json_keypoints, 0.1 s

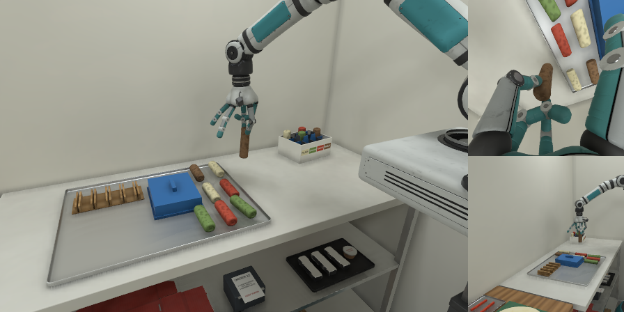R 616 267 1080, -1 -6 -100, 99 11 -2, 95, tips 0 -25 146, 111 -36 130, 69 95 129, -14 20 147, 20 6 93. Base. Camera -224 679 1375, 84 -38 -39, -41 -91 0
{"arm": {"points": [617.1, 274.5, 1200.2, 558.7, 260.9, 1081.4, 673.0, 273.9, 1079.4], "thumb": [0.0, -24.7, 146.1], "index": [111.1, -36.3, 129.6], "middle": [68.7, 95.1, 129.4], "ring": [-14.2, 20.2, 147.4], "little": [19.6, 6.5, 92.9]}, "base": [0.0, 0.0, 0.000]}

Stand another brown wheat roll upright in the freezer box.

{"arm": {"points": [638.8, 222.7, 1201.6, 593.2, 193.1, 1083.4, 686.7, 229.4, 1080.8], "thumb": [0.0, -20.8, 144.4], "index": [111.2, -36.6, 129.4], "middle": [68.6, 95.2, 129.4], "ring": [-11.4, 14.2, 145.0], "little": [19.5, 6.5, 92.9]}}
